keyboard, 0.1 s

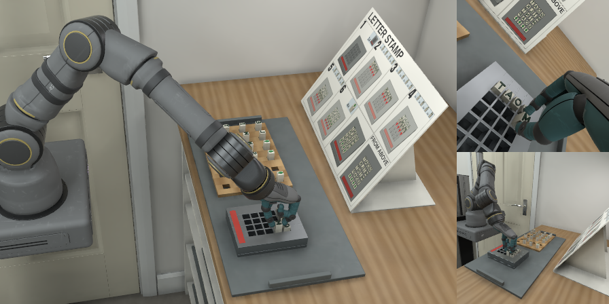R 124 853 850, 0 100 0, 98 0 19, 6, tips 13 26 105, 13 51 106, 6 37 53. Base. Camera 913, 2 63 78, 100 -3 0

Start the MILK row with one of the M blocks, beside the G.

> r4 w1 z8 thumb 0 -4 0 index 0 5 0 middle 0 0 3
